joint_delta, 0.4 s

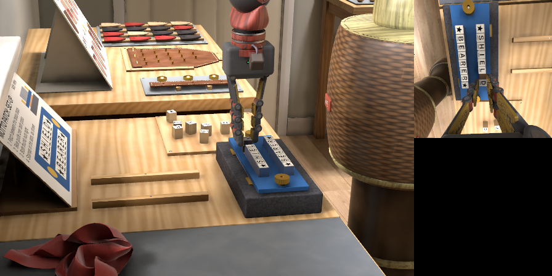R joints -36 19 38 100 1 23 117, 417 287 77, -2 -1 -100, 99 16 -2, 18. Torso joints 261. Camera 527 1555 555, -2 -93 -36, -100 2 1

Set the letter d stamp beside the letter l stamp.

R484507498492494502527494
